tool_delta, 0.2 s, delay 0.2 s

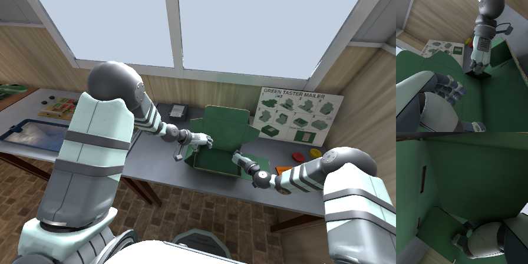R 219 634 398, 28 41 87, -95 1 30, 0, tips 14 39 102, 13 47 105, 6 38 52, -8 36 47. L 24 543 367, 20 97 14, -95 23 -22, 48, tips 12 -9 104, 18 -70 105, 3 -70 105, -10 -70 102. Base. Camera 696, 0 76 65, 100 0 0

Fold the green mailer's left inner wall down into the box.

R501499501500499500501t505530479i508466477m500500500r500500500 L518488497512490468501t500500500i500500500m500500500r500500500 B500500500
